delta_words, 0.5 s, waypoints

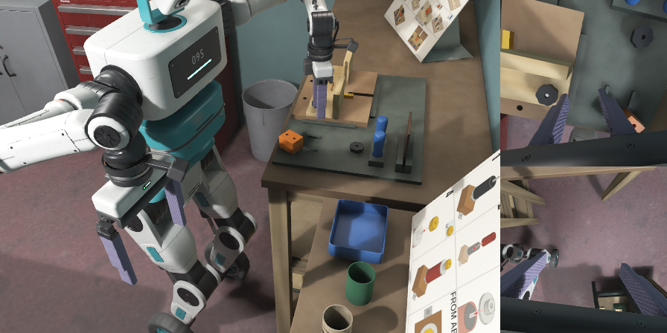R -206 606 511, 0 100 0, -49 0 -87, 128. L 145 772 1140, 0 100 0, 6 0 -100, 52. Base. Camera 1707, -5 65 76, 100 7 0

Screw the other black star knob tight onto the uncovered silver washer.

R right 0 tipaway 0 L right 31 near 50 ccw 51 B500500500
